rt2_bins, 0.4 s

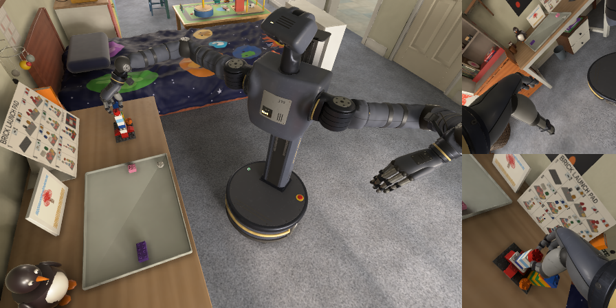R 429 -671 145, 0 0 -100, 96 -29 0, 14, tips 16 26 124, 16 65 125, 6 45 62, -10 43 56, -22 42 51. L 222 471 284, 0 0 -100, -71 70 0, 96, tips 15 12 123, 21 -106 124, 4 -106 125, -13 -107 122, -28 -104 102. Base. Camera 889 330 902, -55 -38 -74, -59 81 2

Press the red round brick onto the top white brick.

0 129 128 123 128 128 128 255 128 128 128 128 128 128 128 128 128 128 128 128 128 128 128 128 128 128 128 128 128 0 128 128 128 128 128 128 128 128 128 128 128 128 128 128 128 128 128 128
